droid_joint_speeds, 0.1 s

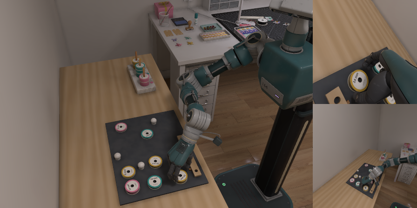R joints 55 17 -69 101 32 -78 47, 532 109 48, 0 1 -100, 89 45 1, 62, tips 15 8 124, 23 85 125, 7 85 125, -10 40 66, -22 39 59. Torso joints 657. Base. Camera 825 700 948, -25 -72 -64, -94 34 -3

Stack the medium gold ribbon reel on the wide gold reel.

[-0.04, 0.00, -0.02, -0.05, -0.03, 0.06, -0.01, 0.35, 0.000, 0.000, 0.000, 0.000, 0.000, 0.000, 0.000, 0.000, 0.000, 0.000, 0.000, 0.000, 0.000, 0.000, 0.000, -0.001, 0.000, 0.000, 0.00]
